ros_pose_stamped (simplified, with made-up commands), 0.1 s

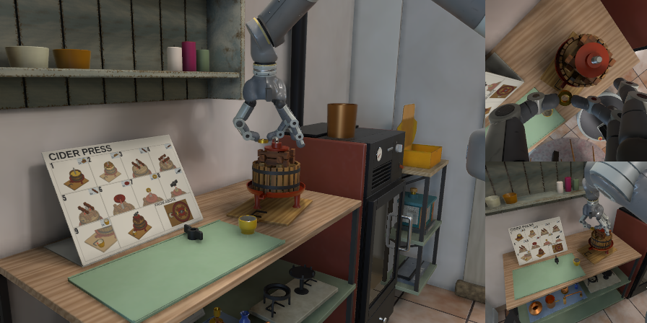R 678 79 219, 12 -14 -98, -61 -79 4, 19, tips 0 -24 158, 30 94 176, 0 19 160, -30 95 176. Camera -27 891 381, 68 -70 -20, -72 -70 0
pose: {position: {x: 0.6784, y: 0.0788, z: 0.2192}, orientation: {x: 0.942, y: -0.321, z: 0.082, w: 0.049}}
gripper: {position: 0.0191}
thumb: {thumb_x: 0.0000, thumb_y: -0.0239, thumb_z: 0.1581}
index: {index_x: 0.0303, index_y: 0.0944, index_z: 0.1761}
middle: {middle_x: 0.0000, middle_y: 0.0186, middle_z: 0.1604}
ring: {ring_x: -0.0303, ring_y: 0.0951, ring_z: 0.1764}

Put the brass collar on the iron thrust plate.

pose: {position: {x: 0.6932, y: 0.0346, z: 0.2371}, orientation: {x: 0.937, y: -0.333, z: 0.087, w: 0.052}}
gripper: {position: 0.0047}
thumb: {thumb_x: 0.0000, thumb_y: -0.0179, thumb_z: 0.1550}
index: {index_x: 0.0303, index_y: 0.0945, index_z: 0.1760}
middle: {middle_x: 0.0000, middle_y: 0.0106, middle_z: 0.1561}
ring: {ring_x: -0.0303, ring_y: 0.0947, ring_z: 0.1766}
